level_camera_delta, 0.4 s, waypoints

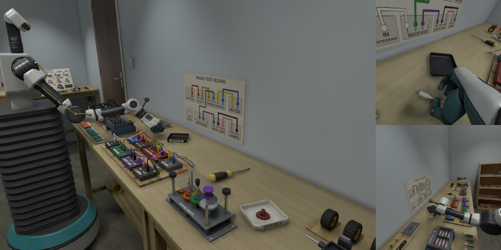R -191 503 1434, 22 92 33, 83 0 -55, 8, tips 18 31 107, 18 64 108, 6 44 74, -10 40 66, -21 39 60. Base. Camera 533, -1 31 95, 100 3 0

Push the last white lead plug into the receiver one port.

R514531521500503500501t500499500i500500500m500500499r500500500l500500500 B500500500
